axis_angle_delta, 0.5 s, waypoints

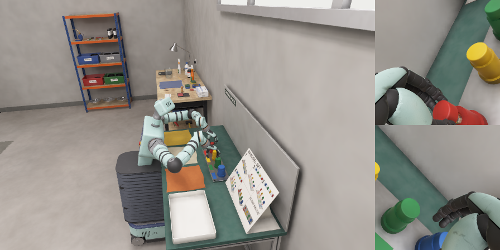R 492 -292 134, 0 0 -100, 100 0 0, 53, tips 12 6 104, 18 72 105, 4 72 105. L 541 -55 97, 0 1 -100, -90 44 0, 20, tips 12 -22 104, 18 -54 106, 3 -53 105. Base. Camera 188 -1733 1131, 8 89 -45, 99 -12 -4

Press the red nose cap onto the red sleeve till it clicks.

right position: 0.0 0.1 0.0; rotation: -0.29 0.35 0.89 0.8; gripper: 5.3; thumb: 0.0 0.0 0.0; index: -0.1 0.0 0.0; middle: 0.0 0.0 0.0
left position: 0.0 0.0 -0.8; rotation: -0.74 0.42 0.53 0.9; gripper: 0.5; thumb: 0.4 -2.9 -1.1; index: -0.2 1.9 -0.7; middle: 0.0 0.9 -0.4
base: 0.0 0.0 0.0
